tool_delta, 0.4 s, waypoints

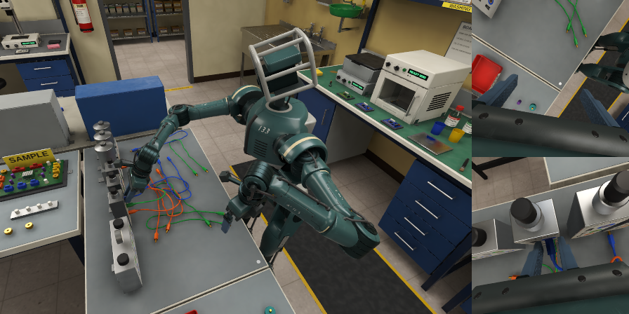R -401 804 742, -49 85 -20, -39 -1 92, 27. L 32 647 523, -18 97 19, 71 -1 70, 110. Base. Camera 940, 2 62 78, 100 -3 0

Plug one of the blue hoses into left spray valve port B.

R500499491500500500501 L500499501 B500500500
